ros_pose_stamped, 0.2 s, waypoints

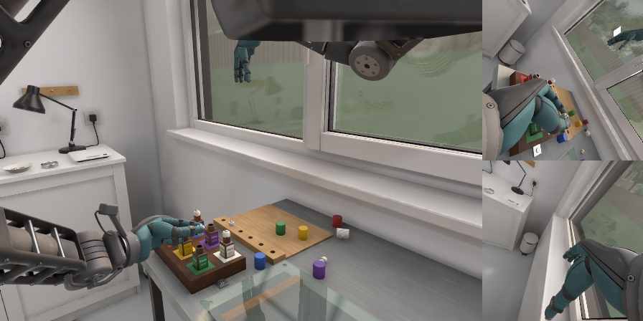R 671 -44 420, 0 0 -100, 100 1 0, 96, tips 15 -12 123, 21 106 124, 4 106 125, -13 107 122. L 270 178 126, -1 -99 -11, -98 -1 20, 4, tips 16 -33 124, 16 -59 125, 7 -45 63, -10 -43 56. Camera -325 234 432, 93 -25 -27, -26 -96 -3
right_pose: {position: {x: 0.6712, y: -0.0442, z: 0.4204}, orientation: {x: -0.704, y: -0.710, z: 0.001, w: 0.002}}
right_gripper: {position: 0.0960}
right_thumb: {thumb_x: 0.0150, thumb_y: -0.0120, thumb_z: 0.1231}
right_index: {index_x: 0.0211, index_y: 0.1057, index_z: 0.1242}
right_middle: {middle_x: 0.0040, middle_y: 0.1063, middle_z: 0.1253}
right_ring: {ring_x: -0.0125, ring_y: 0.1067, ring_z: 0.1216}
left_pose: {position: {x: 0.2705, y: 0.1780, z: 0.1255}, orientation: {x: 0.574, y: -0.476, z: 0.419, w: 0.518}}
left_gripper: {position: 0.0036}
left_thumb: {thumb_x: 0.0155, thumb_y: -0.0334, thumb_z: 0.1242}
left_index: {index_x: 0.0161, index_y: -0.0592, index_z: 0.1253}
left_middle: {middle_x: 0.0065, middle_y: -0.0449, middle_z: 0.0627}
left_ring: {ring_x: -0.0103, ring_y: -0.0426, ring_z: 0.0560}

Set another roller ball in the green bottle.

right_pose: {position: {x: 0.6718, y: -0.0447, z: 0.4205}, orientation: {x: -0.705, y: -0.709, z: 0.001, w: 0.001}}
left_pose: {position: {x: 0.2724, y: 0.1841, z: 0.1113}, orientation: {x: 0.573, y: -0.417, z: 0.470, w: 0.526}}
left_gripper: {position: 0.0000}
left_thumb: {thumb_x: 0.0170, thumb_y: -0.0452, thumb_z: 0.1205}
left_index: {index_x: 0.0177, index_y: -0.0483, index_z: 0.1215}
left_middle: {middle_x: 0.0065, middle_y: -0.0449, middle_z: 0.0625}
left_ring: {ring_x: -0.0102, ring_y: -0.0426, ring_z: 0.0559}
